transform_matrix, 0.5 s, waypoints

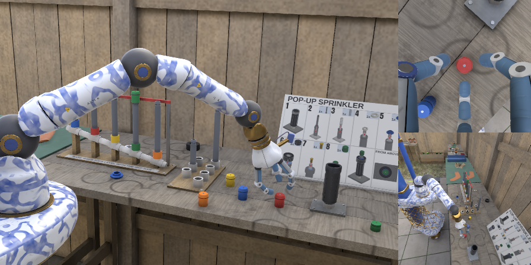R 567 -500 71, 35 -32 -88, -91 -36 -23, 47, tips 0 -32 146, 27 16 147, -27 16 146. Base. Camera -616 -843 581, 85 44 -28, 47 -88 3
matrix: 0.245 -0.905 0.347 0.567 -0.879 -0.358 -0.315 -0.500 0.410 -0.227 -0.883 0.071; gripper: 0.047; thumb: 0.000 -0.032 0.146; index: 0.027 0.016 0.147; middle: -0.027 0.016 0.146
base: 0.000 0.000 0.000

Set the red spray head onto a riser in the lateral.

matrix: 0.245 -0.905 0.347 0.569 -0.879 -0.359 -0.315 -0.502 0.410 -0.227 -0.883 0.033; gripper: 0.030; thumb: 0.000 -0.022 0.146; index: 0.020 0.011 0.147; middle: -0.020 0.012 0.146
